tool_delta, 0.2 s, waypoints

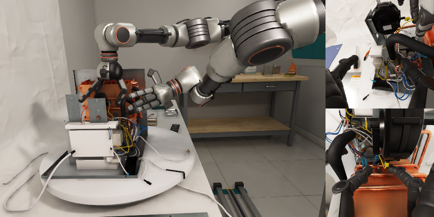R -196 176 780, -5 100 4, -100 -5 -6, 26, tips 0 -23 145, 23 101 130, 0 21 147, -23 103 129. L -108 189 703, -88 39 -26, -10 38 92, 84, tips 0 52 145, 23 -103 129, 0 -50 147, -23 -102 130. Base. Camera 475, -1 26 97, 100 3 0

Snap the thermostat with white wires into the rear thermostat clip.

R500500500500500500499t500500500i500502498m500500500r500500500 L501498508500499501515t500507500i500500500m500492500r500498499 B500500500
